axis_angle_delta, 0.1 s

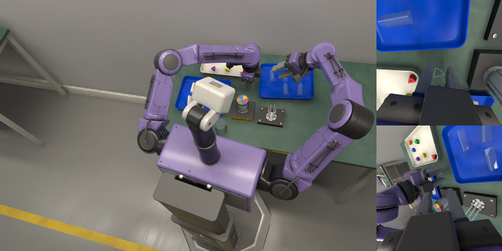R 522 -109 177, 0 71 -71, 0 -71 -71, 34. L 517 8 55, 1 0 -100, -100 0 -1, 30. Base. Camera -252 -227 1257, 35 31 -88, 37 -91 -17

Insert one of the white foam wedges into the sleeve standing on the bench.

right position: 0.0 0.0 0.0
left position: 0.0 0.1 0.3; rotation: 0.01 0.02 -1.00 0.5
base: 0.0 0.0 0.0
